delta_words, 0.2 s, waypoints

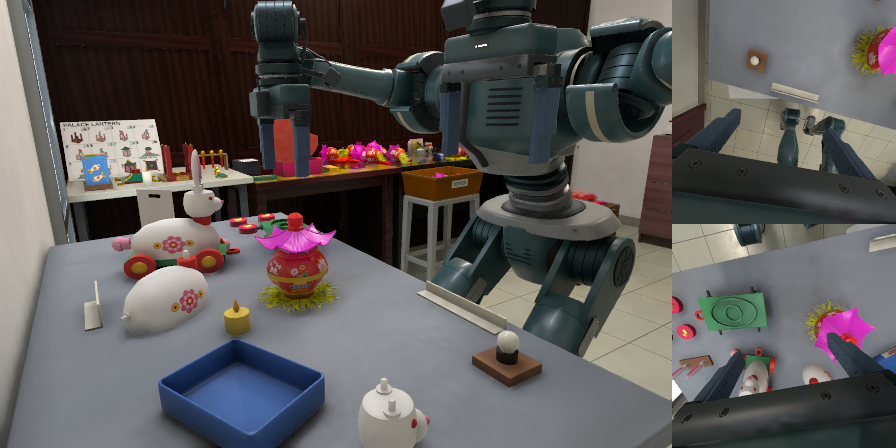R -85 88 705, 0 100 0, 53 0 -85, 110. L 173 49 501, 0 100 0, -53 0 85, 110. Base. Camera 262, -1 26 97, 100 3 0

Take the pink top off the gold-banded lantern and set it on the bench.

R right 2 down 3 near 2 tipnear 1 cw 5 tipleft 2 L right 0 B500500500
